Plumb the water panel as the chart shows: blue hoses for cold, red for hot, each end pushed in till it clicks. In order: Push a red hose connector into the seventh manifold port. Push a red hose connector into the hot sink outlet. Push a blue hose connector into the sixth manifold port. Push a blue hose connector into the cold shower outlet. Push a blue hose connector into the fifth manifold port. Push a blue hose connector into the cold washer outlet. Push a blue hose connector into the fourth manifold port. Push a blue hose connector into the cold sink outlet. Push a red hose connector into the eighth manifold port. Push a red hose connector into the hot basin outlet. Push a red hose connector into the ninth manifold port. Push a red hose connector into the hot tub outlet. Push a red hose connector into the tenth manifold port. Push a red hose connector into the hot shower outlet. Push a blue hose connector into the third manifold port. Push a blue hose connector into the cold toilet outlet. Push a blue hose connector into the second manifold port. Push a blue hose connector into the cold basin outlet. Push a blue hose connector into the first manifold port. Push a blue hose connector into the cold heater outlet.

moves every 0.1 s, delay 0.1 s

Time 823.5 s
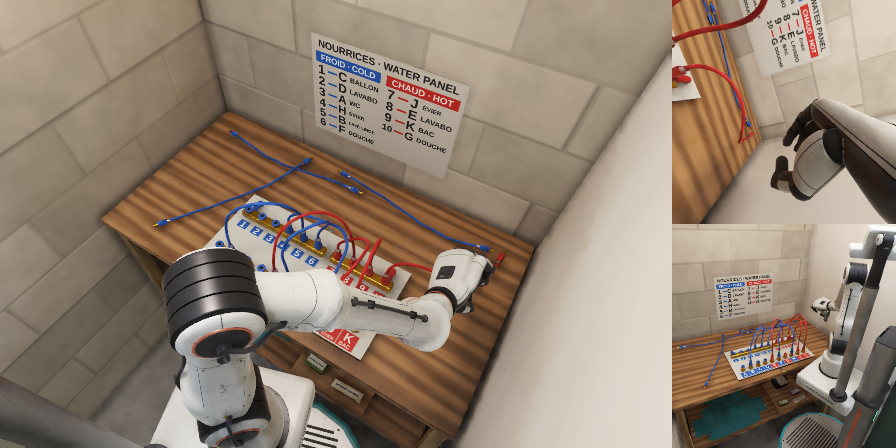C554 R575723368563577513518470594009t524544655i525589657m509561605r486557594l470555585e462610300

R526481519516521504500
R521489521516520505500
R518496522515518506500
R515502523515517507500
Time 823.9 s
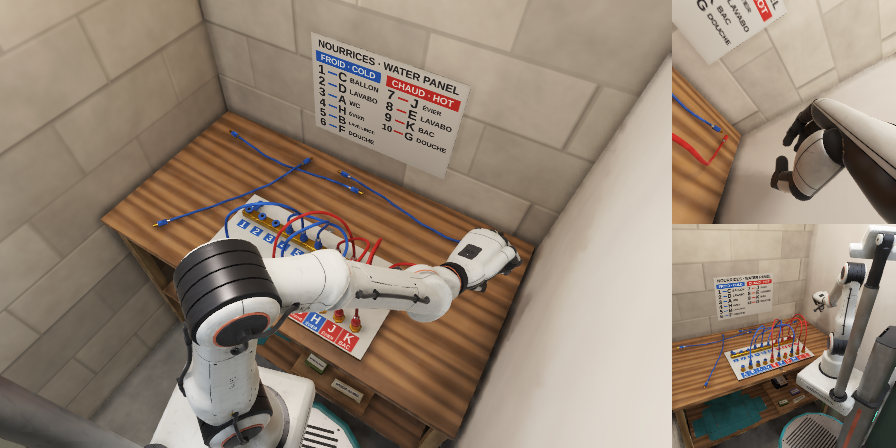C554 R585716377558581512550453573009t524544655i525589657m509561605r486557594l470555585e465611303

R512508525515517508500
R509514526514517508500
R508519527513517509500
R507524527512517510500
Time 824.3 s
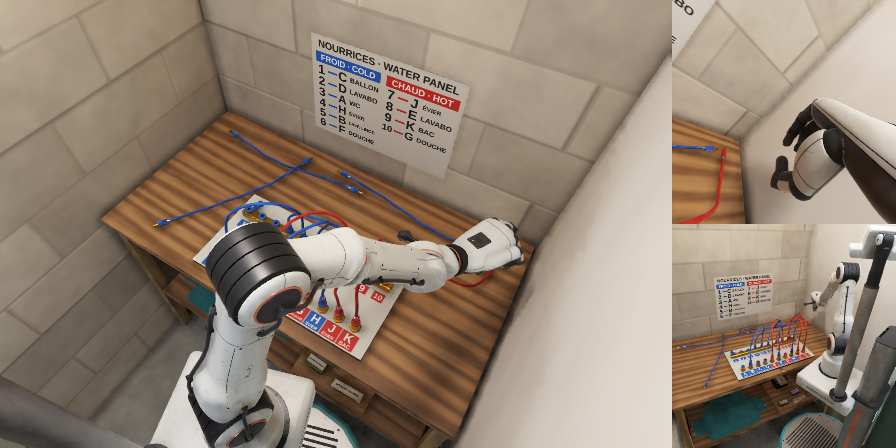C554 R590721387548586516574450546009t524544655i525589657m509561605r486557594l470555585e473613311

R506528528513517511500
R506532528513519511500
R508533527512520510500
R510537526513521511500
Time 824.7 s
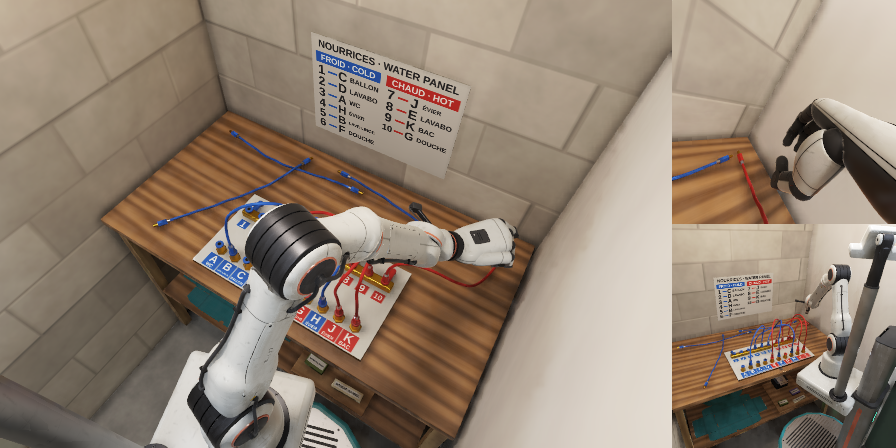C554 R592734400537590522591460513009t524544655i525589657m509561605r486557594l470555585e482619323

R513541524513523511500
R519544519514525510500
R523545514514526508500
R526543509513524507500
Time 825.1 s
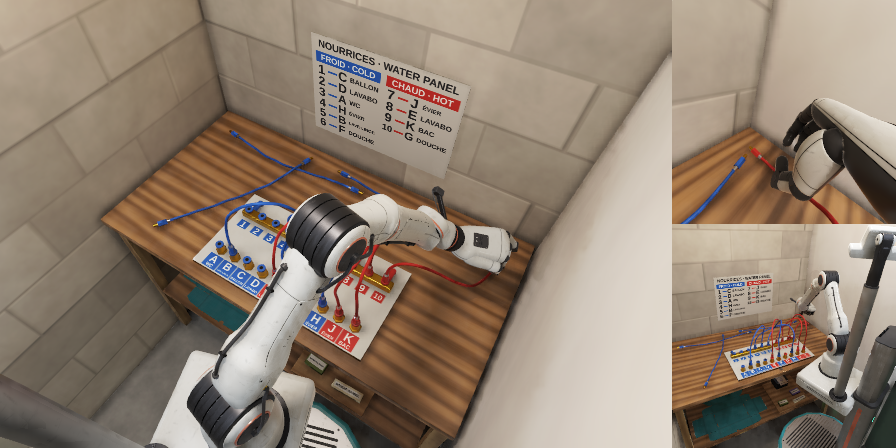C554 R599753410530591530593478472009t524544655i525589657m509561605r486557594l470555585e492632338

R526539506511521505500
R524533503508517503500
R518524503505511501500
R511513502502506500500
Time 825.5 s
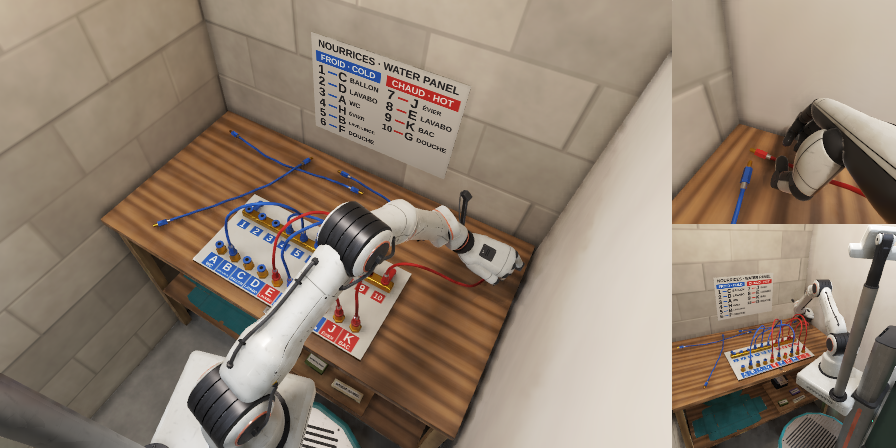C554 R609769413532588535582492444009t524544655i525589657m509561605r486557594l470555585e503649348

R505507502
hold
hold
R499499500
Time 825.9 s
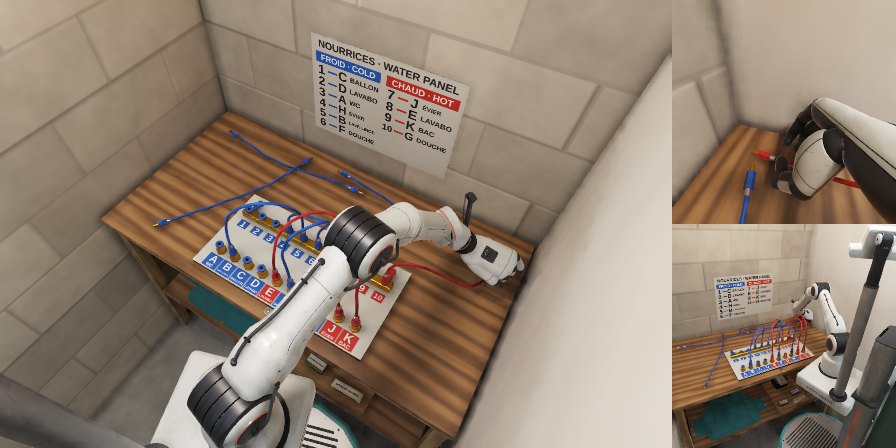C554 R612772414533588534580493441009t524544655i525589657m509561605r486557594l470555585e505655351

R499499500
R500499500
R501501502501500500500
R503504504
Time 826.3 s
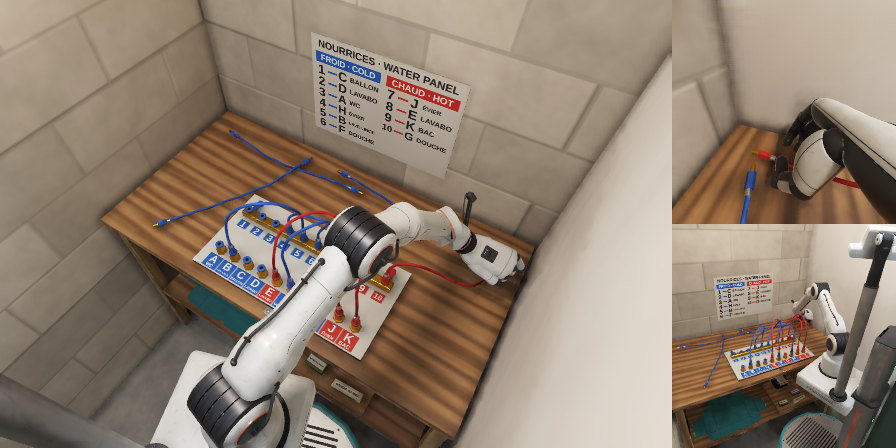C554 R612772414533588534581493441009t524544655i525589657m509561605r486557594l470555585e505655351

R505508507
R507510510501500499500
R507512510
R505511508501499499500
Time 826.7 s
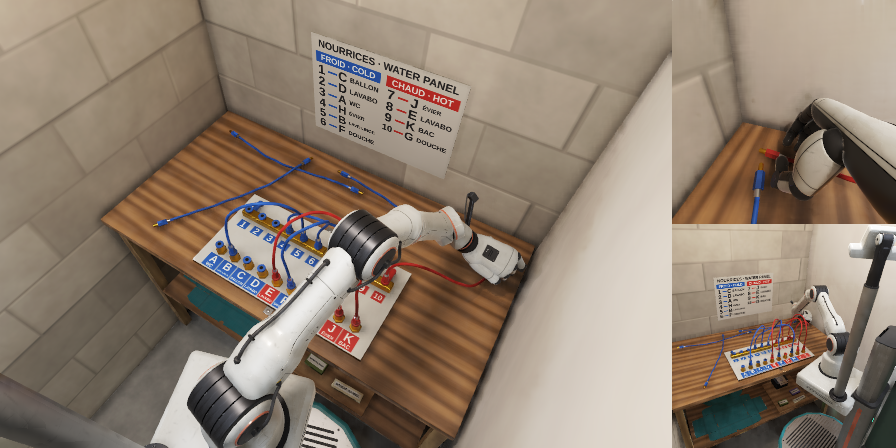C554 R615776418533587535580493441009t524544655i525589657m509561605r486557594l470555585e507660353

R503507505
R501504502
hold
hold
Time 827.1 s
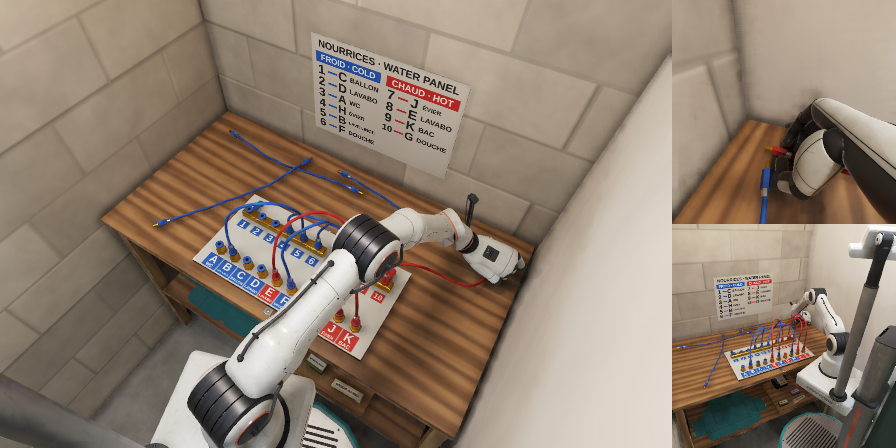C554 R616780420533587536581493442009t524544655i525589657m509561605r486557594l470555585e509665354

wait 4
R499498499
hold
hold
hold
R499499499t500505500i500495500
R499499499499501501500
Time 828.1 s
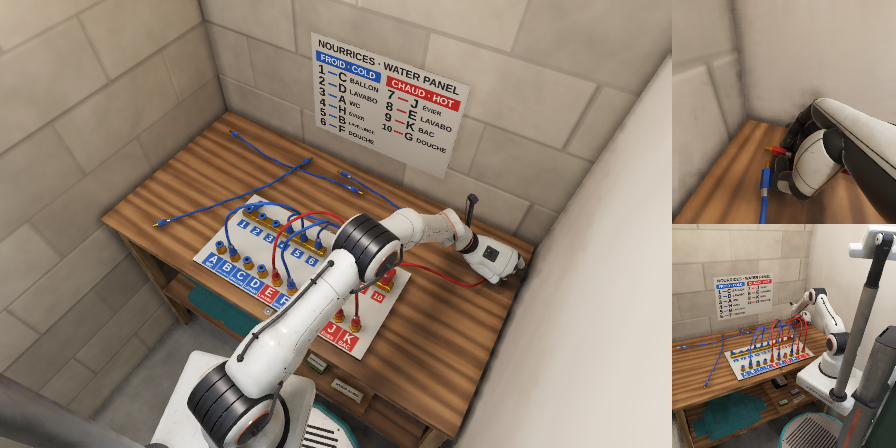C554 R616780420533587536581493442009t524545655i525588657m509561605r486557594l470555585e509665354

Ri501495500
Rt501503500i501494500
hold
Rt500499500i500498500
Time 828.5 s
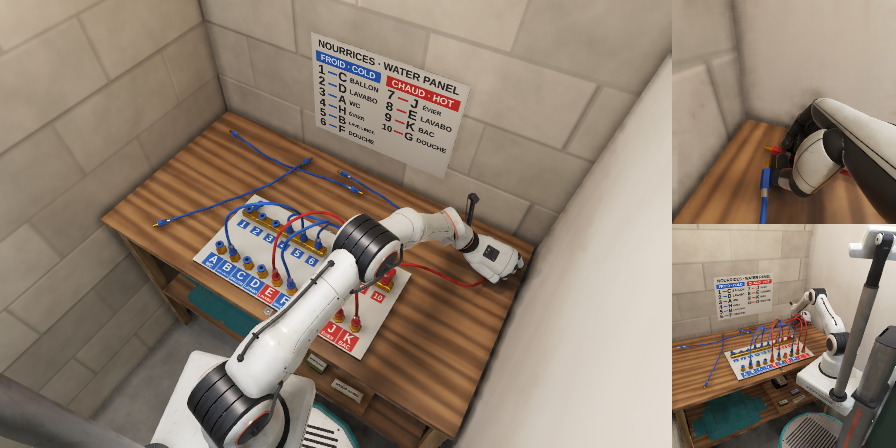C554 R616780420533588535580493441001t524550655i526582658m509561605r486557594l470555585e509666355

Rt500507496i501492495m500500498r500500498l501500498
Rt502516491i503484490m500500496r500500496l501501496
Rt503523488i505479486m500500495r500500496
Rm500500495r500500496l501501496
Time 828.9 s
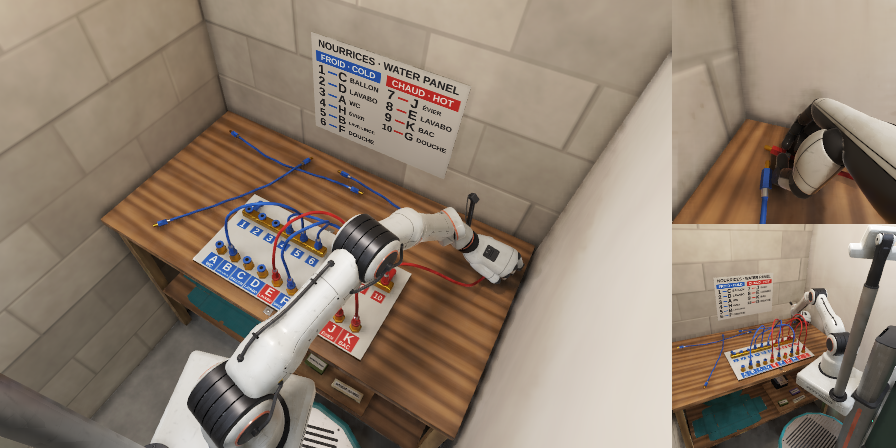C554 R616780420533588535580493441001t525549655i526581657m509561602r486557591l470556582e509666355

R499498499t503524487i505477486m500500495r500500496l501501496
R499496499m500500496r500501496
R498491500m500500496r500501496l500501497
R495484502499497499500m500500496r500501496l500501497
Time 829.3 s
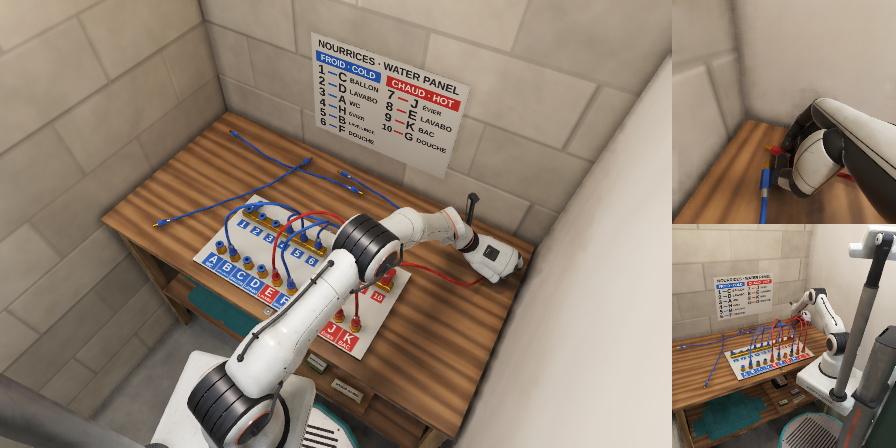C554 R616779420533588535580493441000t525549655i526581657m509562596r486557586l470557577e508665355

R491477505497493497500m500500496r500501496l500501497
R484468509495488495500m500501496r500501497l500501497
R477461512494484494500
R472455514493480492500m500502498r499502498l500501498
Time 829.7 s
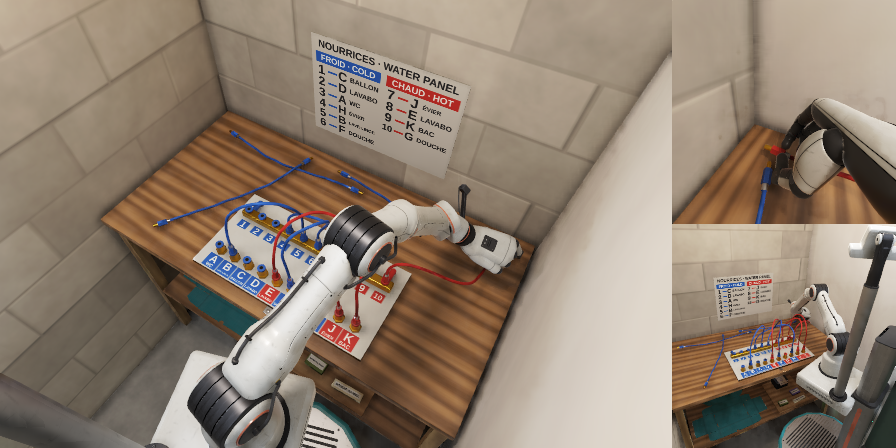C554 R611768423533588535587486453001t525549655i526581657m509562591r486558581l469559573e505657353

R472453512493478490500
R474450509494477489500
R478451502495479490500
R483451495496480490500
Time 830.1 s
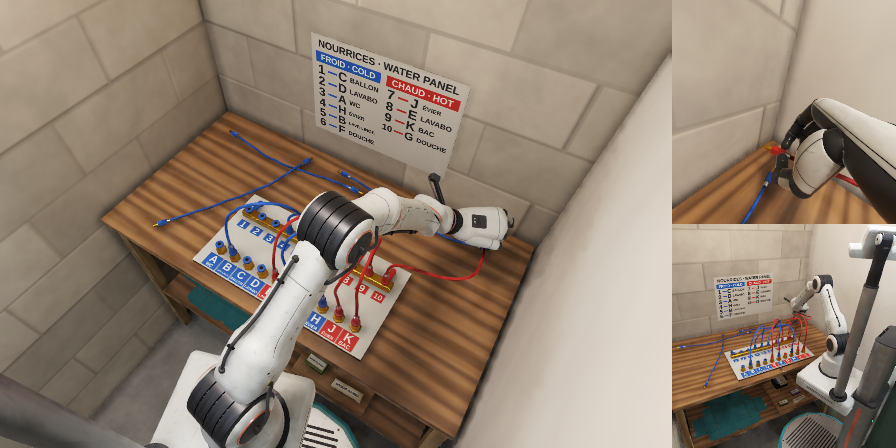C554 R600747428535586537594467486002t525549655i526581657m509564589r486560580l469560572e495640346

R489454488497482490500
R495454481498484490500
R500456475498487489500
R504461473498489490500
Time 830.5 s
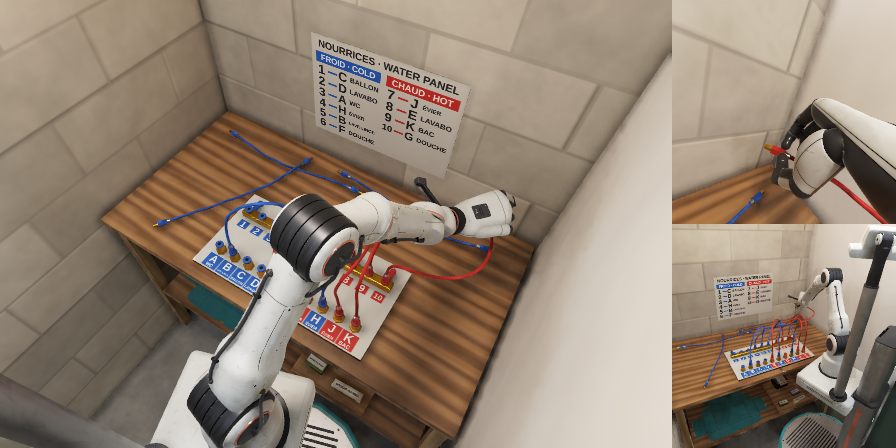C554 R596727422539582542587452511002t525549655i526580657m509564589r486560580l469560572e488627333

R506467475498491491500
R506476480498494494500
R504485487499496496500
R502492493
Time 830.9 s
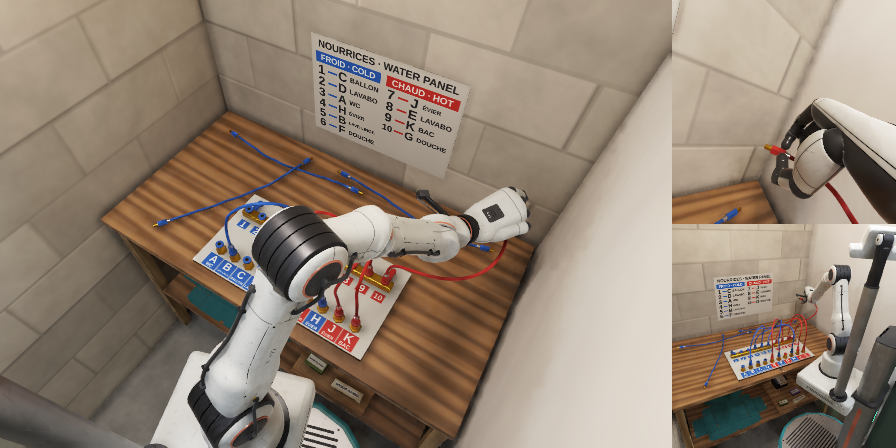C554 R599714413544578544579443523002t525549655i526580657m509564589r486560580l469560572e484620323

R500498497
hold
hold
hold
Rt502525486r500501499 B502505500
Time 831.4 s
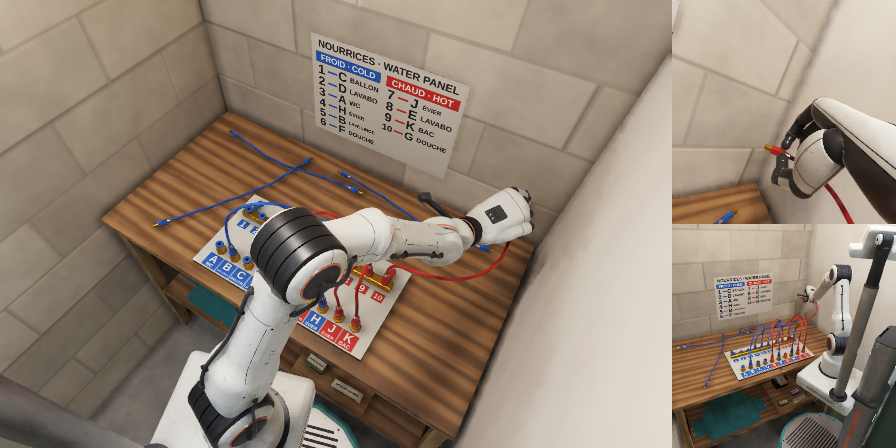C554 R599713412545578544578442524002t525549655i526580657m509564589r486560580l469560572e484620322

B504513500
B507522500
B510530500
B513539500
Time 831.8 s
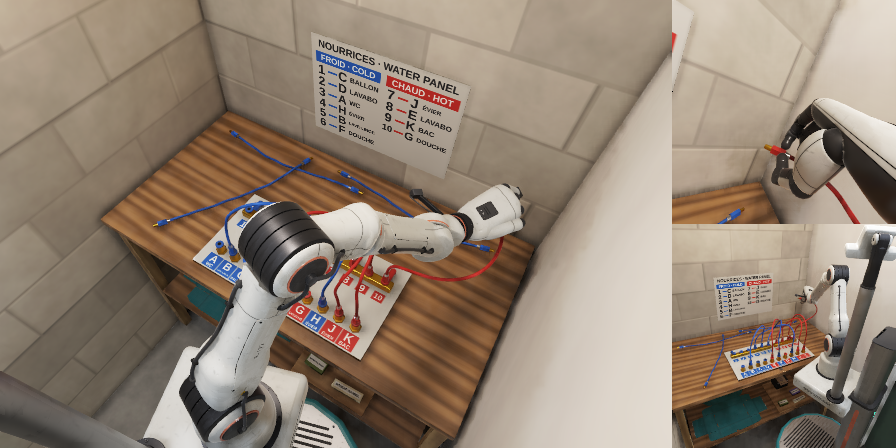C554 R593713416544578545578442524002t525549655i526581657m509564589r486561579l469560572e479620324

B515545500
B517552500
B519556500
B521561499
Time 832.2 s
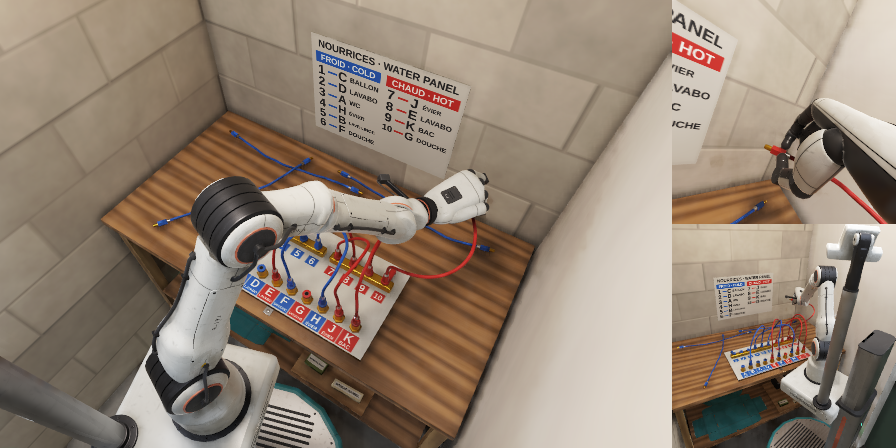C554 R575713428544578544578442524002t525549655i526581657m509564589r486561579l469560572e462620335

B521563499
B521564500
B521563500
B521562500
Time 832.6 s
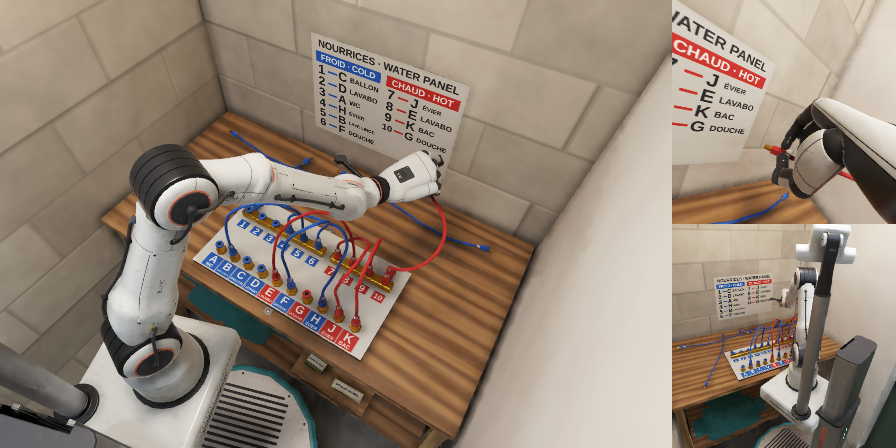C554 R549713443545578544578442524002t525549655i526581657m509564589r486561579l469560572e437620350

B520561500
B519558500
B518552500
B515545500
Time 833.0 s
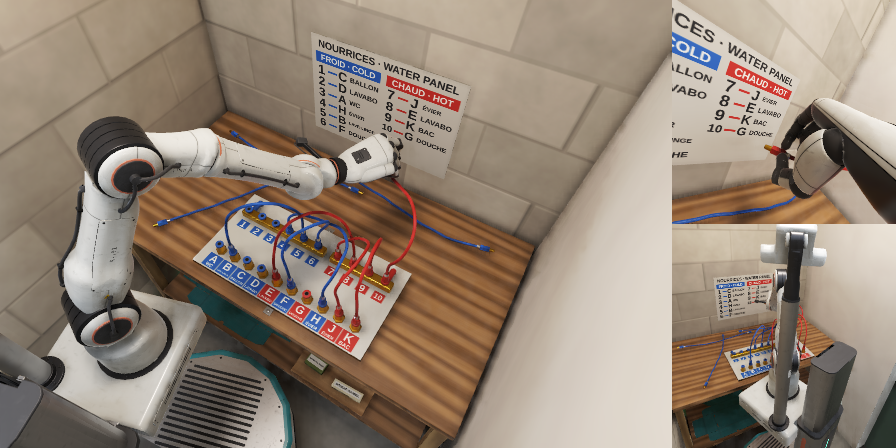C554 R526713458545578544578442524002t525549655i526581657m509564589r486561579l469560572e413620365

B512538500
B510531500
B508523500
B505514500
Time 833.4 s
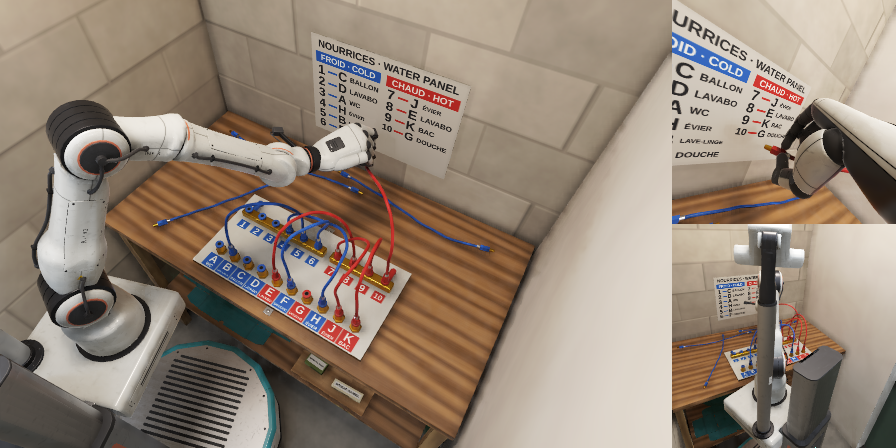C554 R512713466545578544578442524002t525549655i526581657m509564589r486561579l469560572e397620375

hold
hold
B500500500
hold
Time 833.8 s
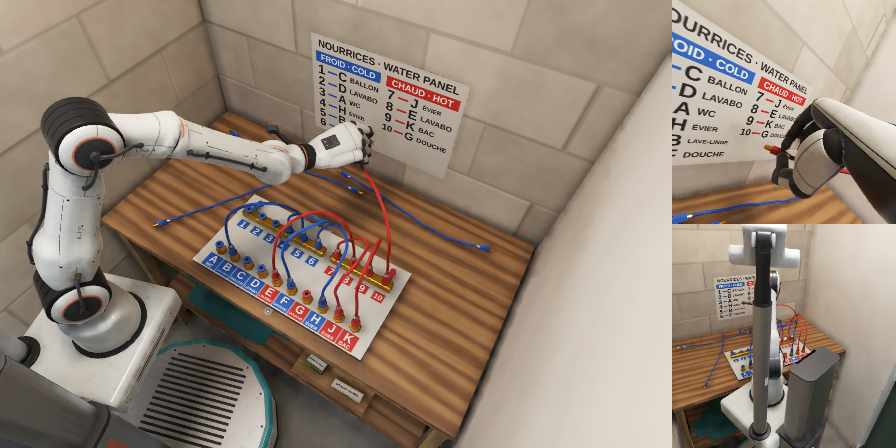C554 R510713467545578544578442524002t525549655i526581657m509564589r486561579l469560572e394620377

R500495495500499498500
R502490488499498497500t501525486
R505482478498496494500
R507475470497494491500
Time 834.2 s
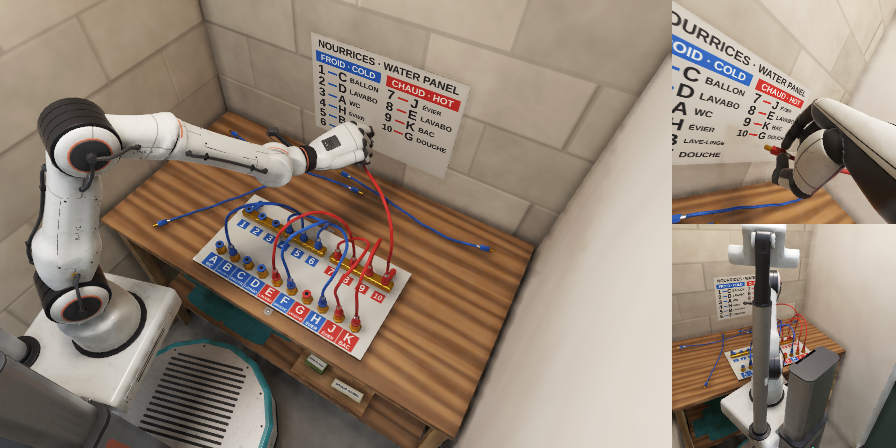C554 R511710464547577544575439526001t524549655i526581658m509564589r486561579l469560572e394619375

R509471460495492488500
R509469453493491486500
R505471446492489486500
R501475444491488487500
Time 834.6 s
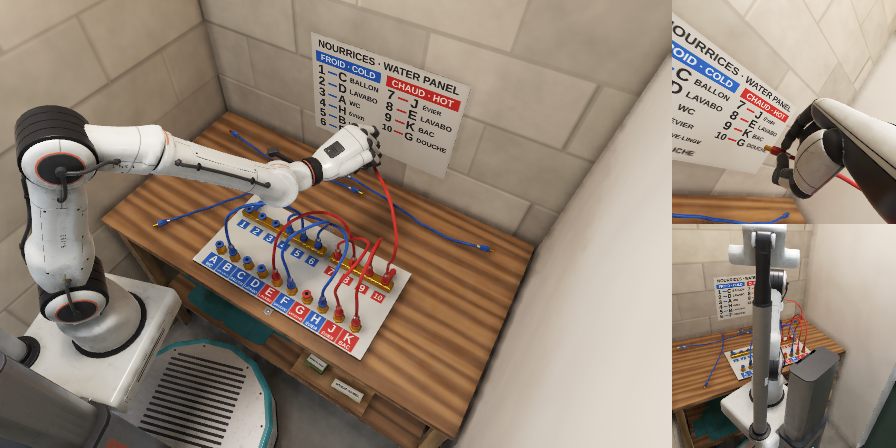C554 R516698446556570544558429540001t524550655i526581658m509564589r486561579l469560572e390615366

R496481442489487487500
R490488442488487488500
R484497443486486490500
R479505445485485491500
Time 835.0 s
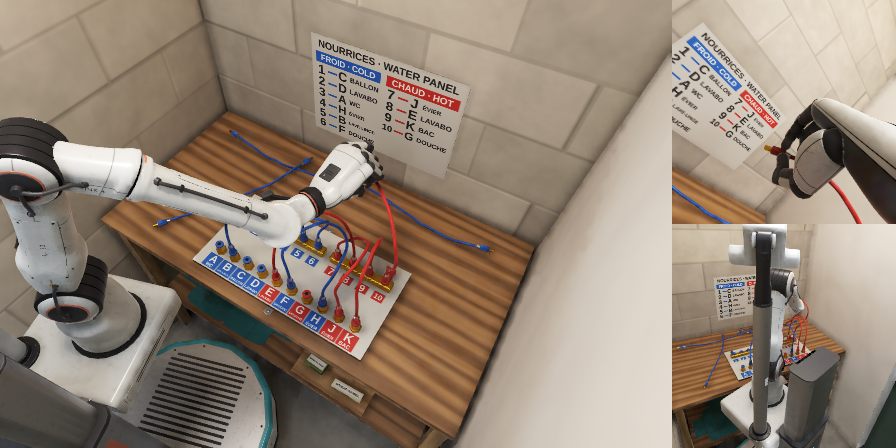C554 R514690421561566544534428561001t524550655i526581658m509564589r486561579l469560572e384612356

R475511447485485493500
R472516451485486495500
R469521453484485495500
R467524457484485496500
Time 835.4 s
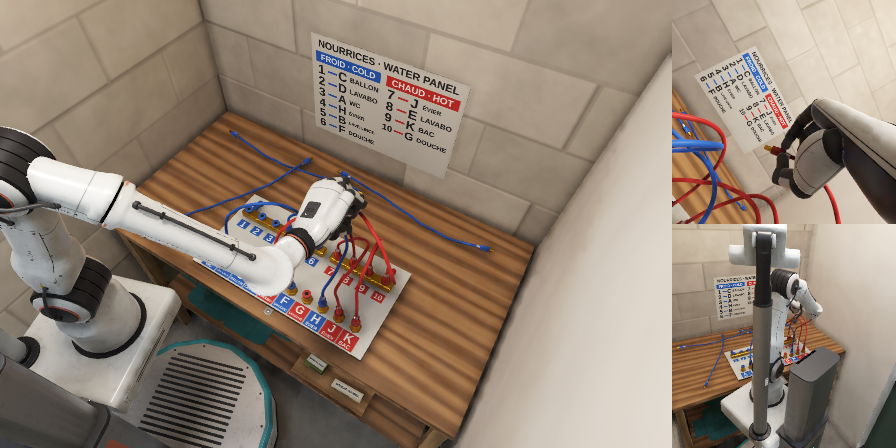C554 R503696399561567542510441580001t524550655i526581658m509564589r486561579l469560572e381611350

R465528459485484496500
R464530462485483496500
R465534466486482494500
R466536471487480492500
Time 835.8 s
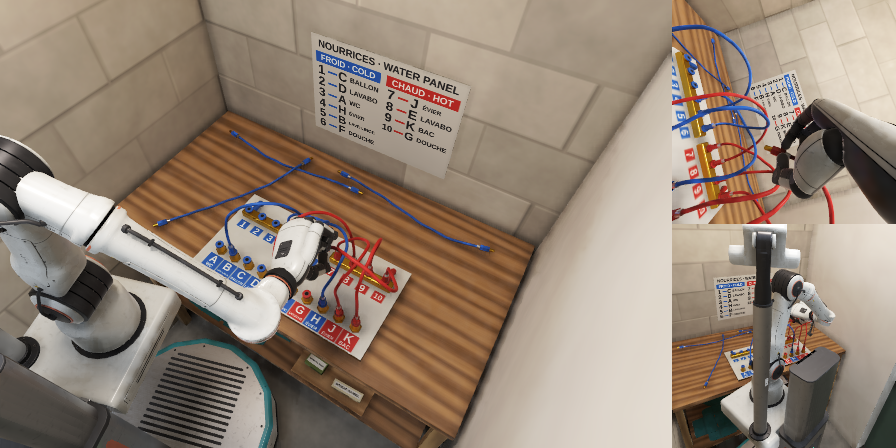C554 R488708380557571542483460590001t524550655i526581658m509564589r486561579l469560572e381611346

R469540480489477489500
R473545488490475486500
R481548500493476483500
R489548511496477481500
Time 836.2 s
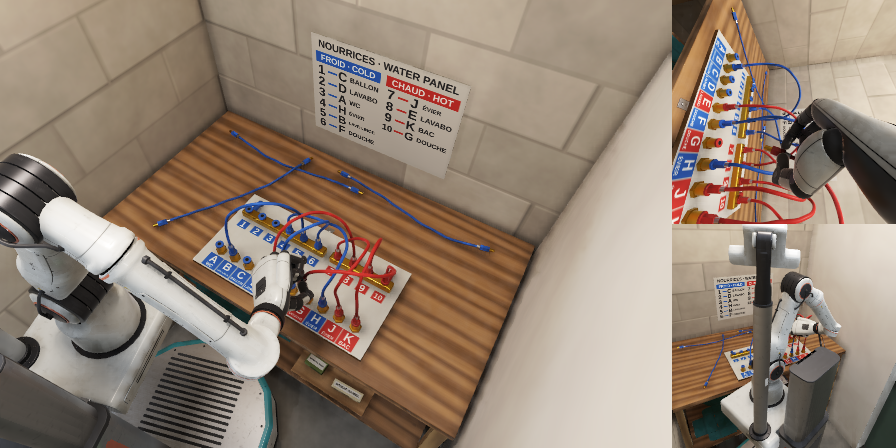C554 R475726373556565551447481583001t524550655i526581658m509564589r486561579l469560572e389614340

R495548520497479482500
R500544524498483484500
R503535522499488488500
R503526517499493493500
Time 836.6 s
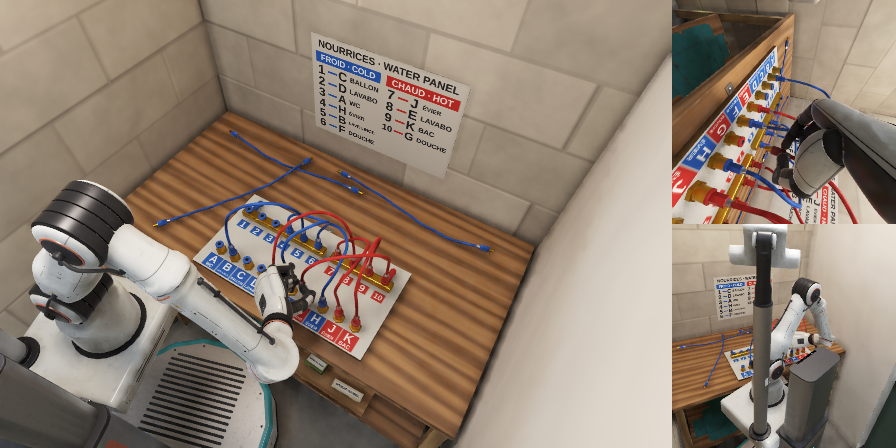C554 R474746382555550567423500563001t524550655i526581658m509564589r486561579l469560572e407623337

R502516511499497497500
R502508506
R500503502
hold
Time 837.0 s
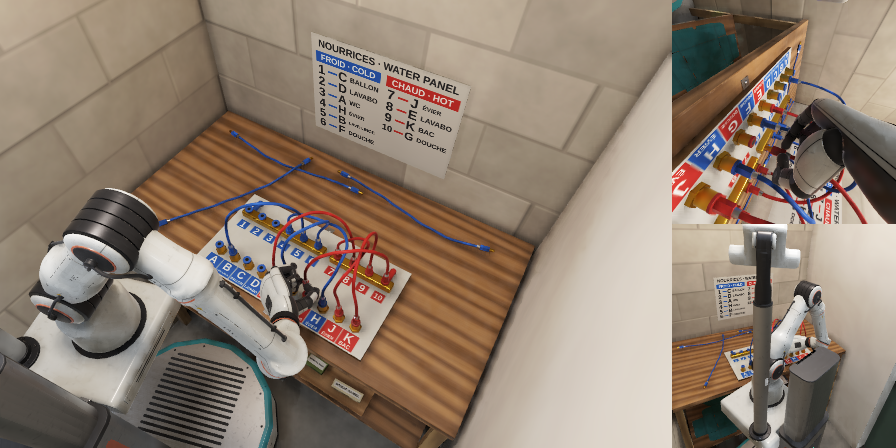C554 R475752386554548569420504560001t524550655i526581658m509564589r486561579l469560572e415629337

R499499500
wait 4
R499500501
hold
hold
hold
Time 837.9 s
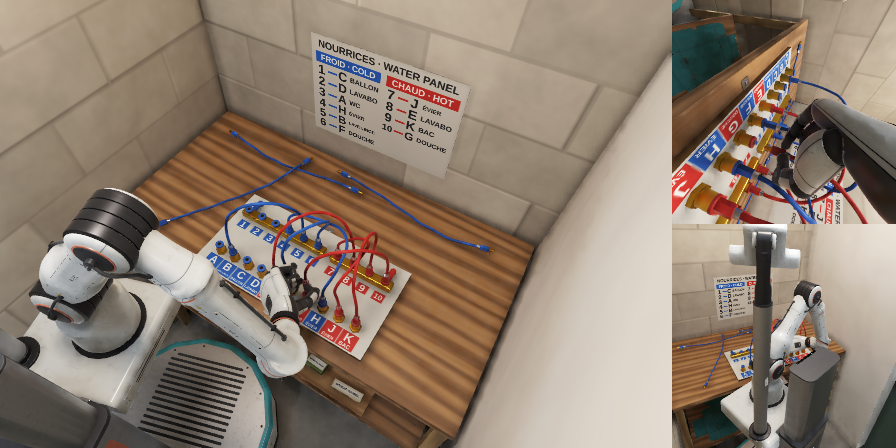C554 R475752386554548569420504560001t524550655i526581658m509564589r486561579l469560572e415629337

R499503500
R499507500501500499500
R498510500
R498512499501500499500
R498511499
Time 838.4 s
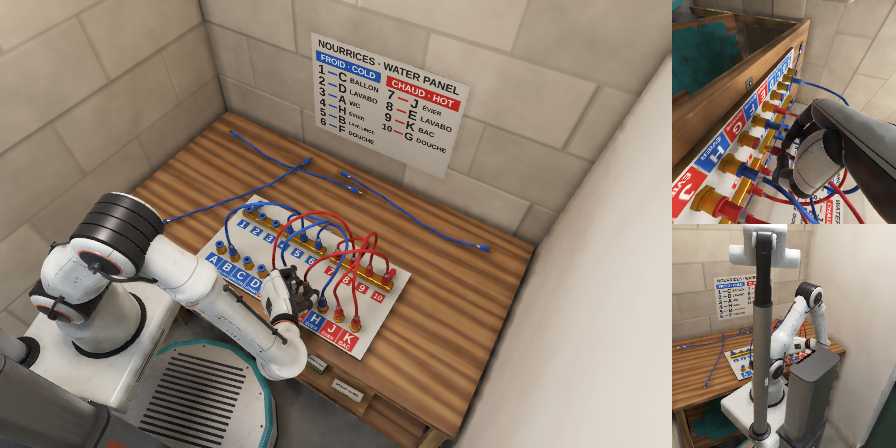C554 R475755386554547570420504560001t524550655i526581658m509564589r486561579l469560572e417630337

R499510500
R499506501
R499503501
R499502501i505476484
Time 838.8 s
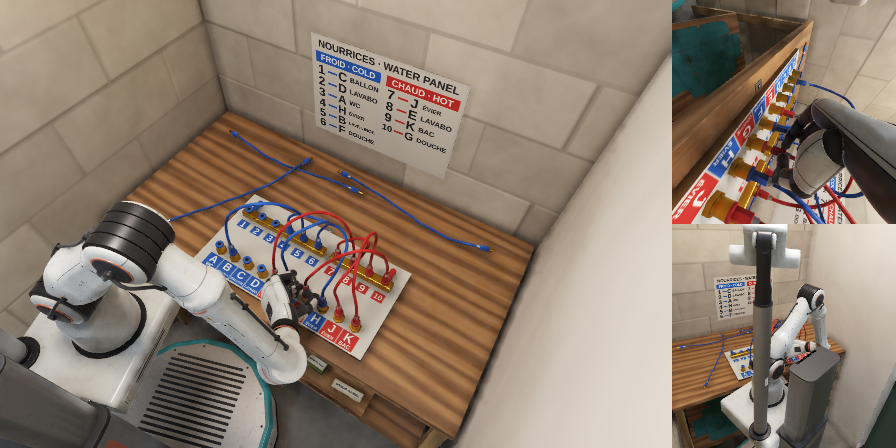C554 R475759386555546570420504560001t524550655i526581658m509564589r486561579l469560572e420633335

hold
hold
R499503500501501502500
R499506499502500503500
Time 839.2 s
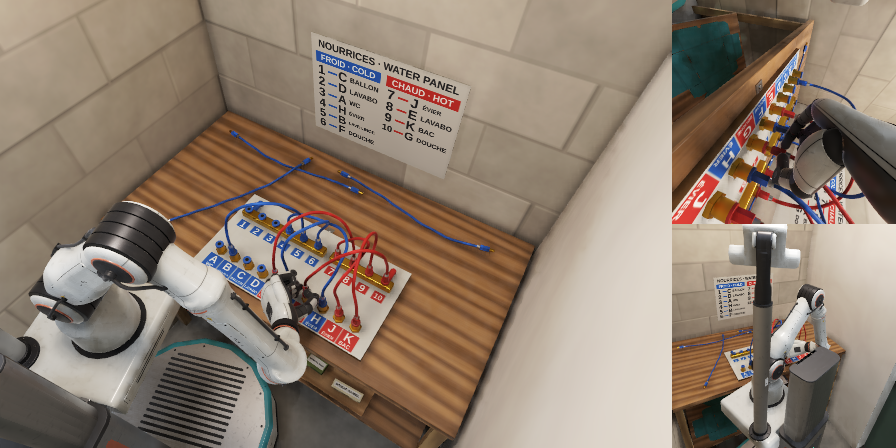C554 R475760386555546570420504560001t524550655i526581658m509564589r486561579l469560572e420633335

R500509499504500505500
R500510500505500506500
R500511500504500506500
R500512501503501504500t507523487i504478486
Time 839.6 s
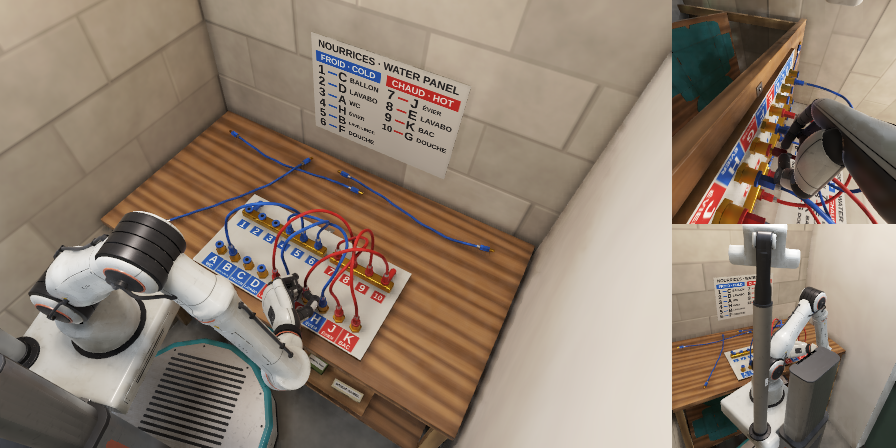C554 R474762386552546572420495560000t521550655i527580657m509564589r486561579l469560572e424638333

R500510502
R500506502499500499500
R500501502496500496500
R499497502494500494500
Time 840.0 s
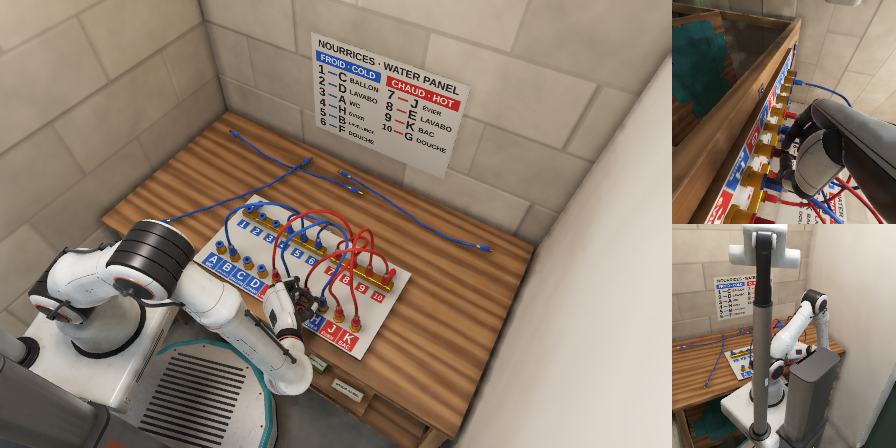C554 R474764386551546573420492560000t518550655i526580657m509564589r486561579l469560572e426640333

R499496501496500495500
hold
R500498500
Rt505525485i504480487
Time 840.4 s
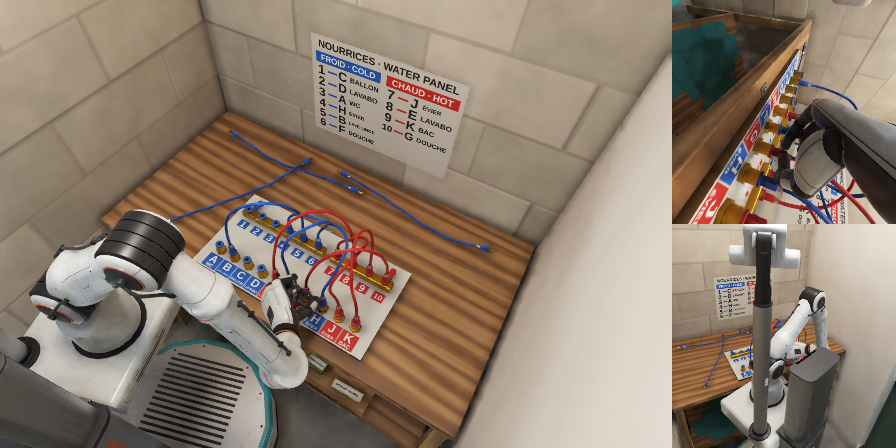C554 R474763386554546571420501560001t522549656i526579656m509564589r486561579l469560572e423637334

Rt504519489i503484491
Rt501507497i501494497
R500500500t500499500i499500500
R499501500t500498500i500501500
Rt500497500i500502500
R498498498t500497500i500503500
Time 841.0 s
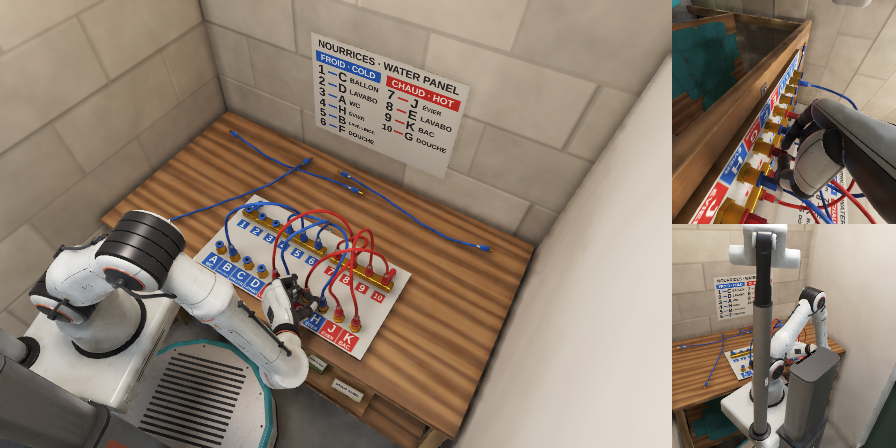C554 R474763386554546571420501560002t522548656i526579656m509564589r486561579l469560572e423637334

R496495496t501496499i499507500m500499505r500499502l501498503
R493489492500501501500t502497499i499507500m500499508r500499505l500498504
R491482488501502501500t502499499m500499508r500496507l501497508
R489472483501504502500m499500508r500498508l500499505
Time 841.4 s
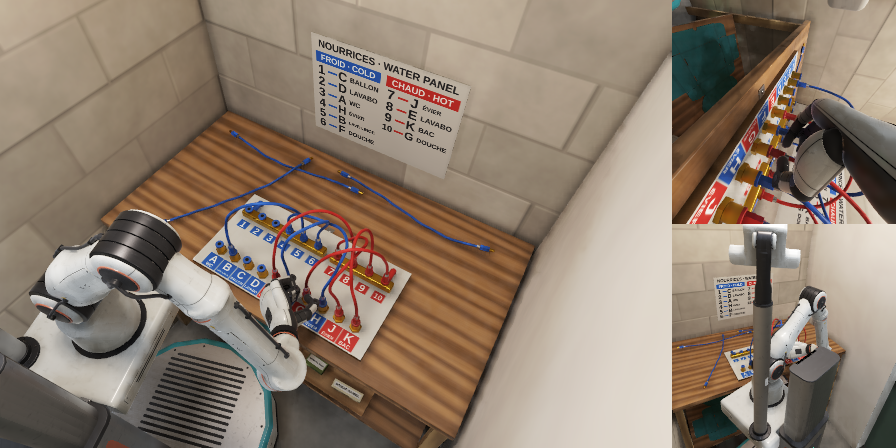C554 R473761383554546570421500561009t523544655i526586656m509563594r486560582l469558574e421635333

R490463479502506503500m499499508r500500506
R492453479503510505500m500500503r500500506l501500502
R496447481504514507500i499500500m500500503r500500503l501500502
R503442488506518509500m500500502r500500503l501500502
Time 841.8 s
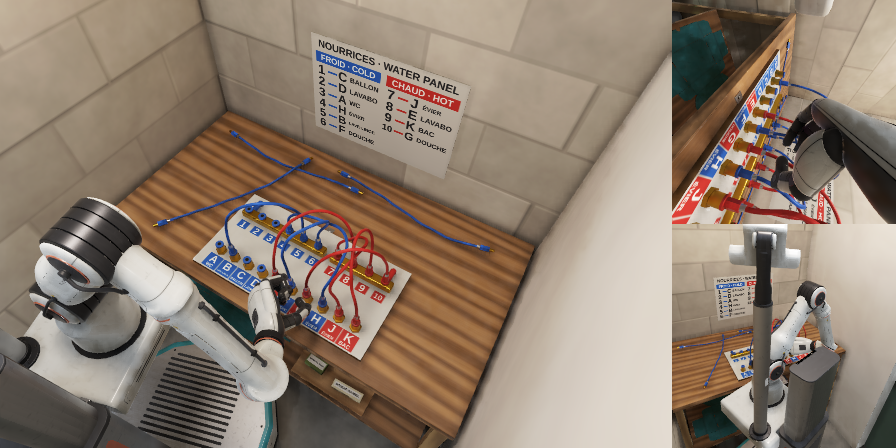C554 R470746374558548566427495569009t524544655i525588656m509562603r486558591l469556580e408625332

R510442497508521510500l500500502
R517445508511522510500r500500501l500500502
R524445517514523509500l500500502
R527450526517522508500l501499502
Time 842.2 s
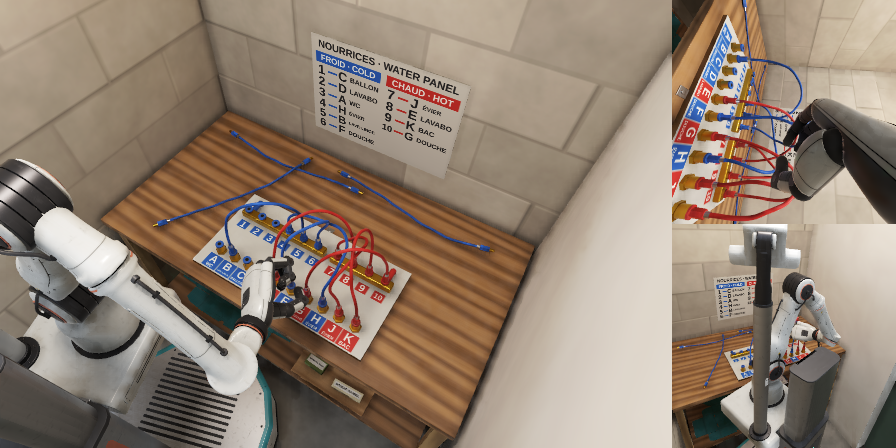C554 R474721371569552551454477586009t524544655i525589656m509561605r486558594l469556583e386614339

R528454531519521508500
R528457536522520508500
R528459540525519509500
R525465543526518510500
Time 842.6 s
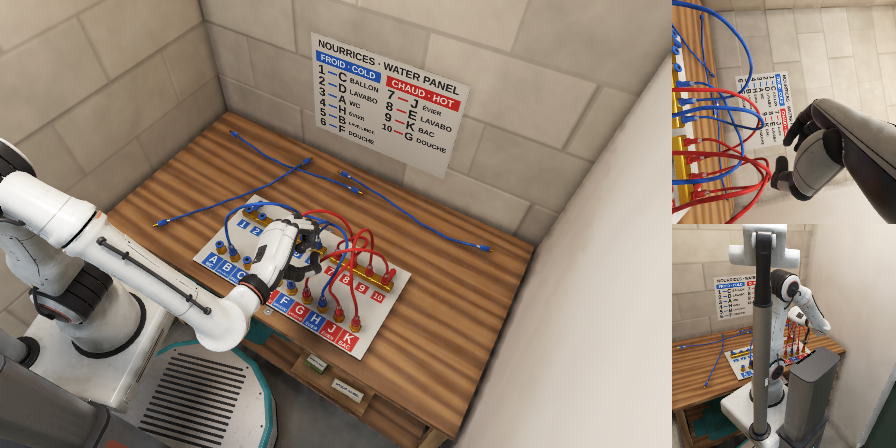C554 R487701384575552540489450586009t524544655i525589656m509561605r486558594l470555585e373610348

R520471545526517510500
R515479546525515511500
R511487546524514512500
R507497544522512512500
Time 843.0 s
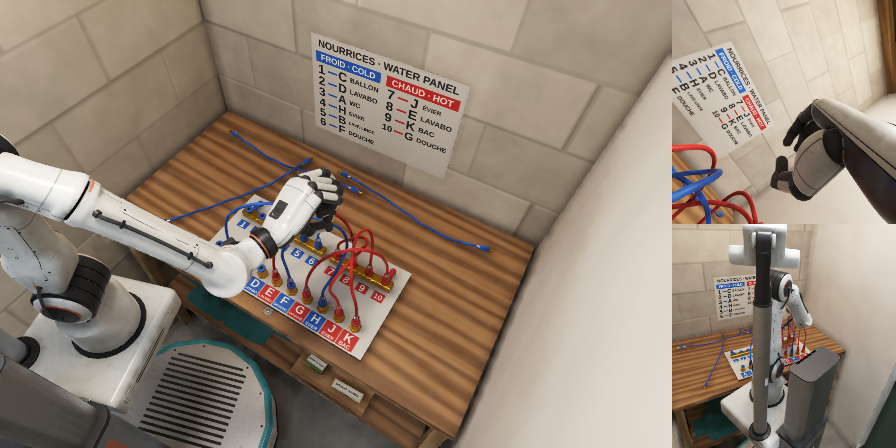C554 R496688403575552540521424561009t524544655i525589656m509561605r486558594l470555585e367609351

R502504545520511513500
R499512546518511514500
R495517546516510515500
R492523547514510515500
